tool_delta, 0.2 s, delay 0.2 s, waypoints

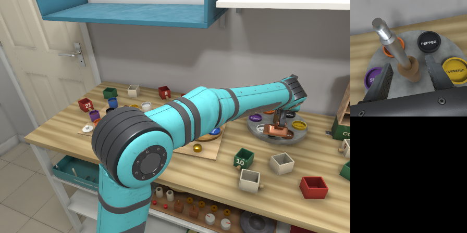R 382 549 819, 23 70 68, 94 0 -33, 55. Camera 641, -3 57 82, 100 6 0

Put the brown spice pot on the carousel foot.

R493472449500500499500
